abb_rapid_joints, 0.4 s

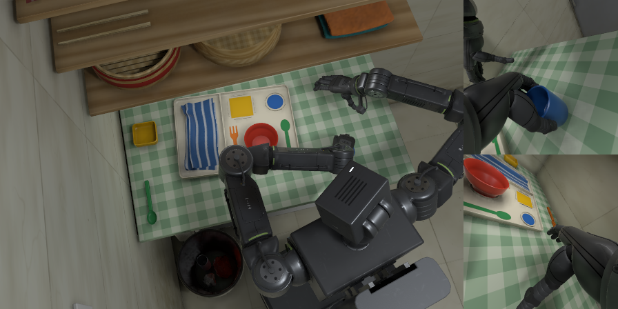R joints 65 75 -66 120 75 -53 14, 485 -252 865, 4 4 -100, 84 53 6, 81, tips 13 -30 91, 18 108 91, 3 108 93, -11 109 90, -25 102 74. L joints 86 -5 -98 113 47 -74 79, 319 -194 826, 0 0 -100, -68 73 0, 53, tips 13 -6 105, 18 -71 105, 3 -71 105, -11 -66 102, -23 -68 91. Torso joints 601. Base. Camera -53 299 2277, 35 -11 -93, -46 -89 -6
T_ROB_R: MoveAbsJ [64.8,75.0,-66.1,120.2,75.4,-53.2,14.3], vmax, fine, tool0;
T_ROB_R: g_MoveTo 80.6;
T_ROB_R: Set_thumb [12.6,-29.5,90.6];
T_ROB_R: Set_index [17.8,107.7,91.0];
T_ROB_R: Set_middle [3.2,108.5,92.8];
T_ROB_R: Set_ring [-10.8,109.0,89.9];
T_ROB_R: Set_little [-24.8,102.0,73.7];
T_ROB_L: MoveAbsJ [86.1,-4.8,-98.4,112.9,46.7,-74.1,78.6], vmax, fine, tool0;
T_ROB_L: g_MoveTo 52.7;
T_ROB_L: Set_thumb [13.0,-6.2,104.7];
T_ROB_L: Set_index [17.7,-71.3,105.1];
T_ROB_L: Set_middle [3.0,-71.5,105.1];
T_ROB_L: Set_ring [-10.6,-66.0,101.9];
T_ROB_L: Set_little [-23.4,-68.2,91.4];
Set_torso [601.0];
Set_base [0.0,0.0,0.0];

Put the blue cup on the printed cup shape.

T_ROB_R: MoveAbsJ [64.8,74.9,-66.1,120.2,75.4,-53.3,14.3], vmax, fine, tool0;
T_ROB_R: Set_thumb [11.9,-29.4,90.3];
T_ROB_R: Set_index [17.9,108.1,91.5];
T_ROB_R: Set_middle [3.2,108.5,92.4];
T_ROB_R: Set_ring [-10.7,109.0,90.0];
T_ROB_R: Set_little [-25.4,103.8,71.1];
T_ROB_L: MoveAbsJ [88.4,-2.4,-95.3,112.8,50.7,-73.8,75.1], vmax, fine, tool0;
T_ROB_L: g_MoveTo 37.4;
T_ROB_L: Set_thumb [12.8,-19.6,103.8];
T_ROB_L: Set_index [17.7,-61.3,104.1];
T_ROB_L: Set_middle [3.9,-63.5,104.1];
T_ROB_L: Set_ring [-10.5,-64.9,101.9];
T_ROB_L: Set_little [-23.4,-66.2,91.4];
